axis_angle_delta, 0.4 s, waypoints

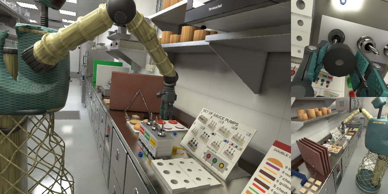R 767 -323 238, 1 1 -100, 0 100 1, 52. Base. Camera 294 -1322 544, 31 93 -19, 95 -29 11

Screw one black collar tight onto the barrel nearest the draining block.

position: -1.6 -1.3 -3.2; rotation: -0.03 0.03 1.00 9.1; gripper: 4.0
base: 0.0 0.0 0.0
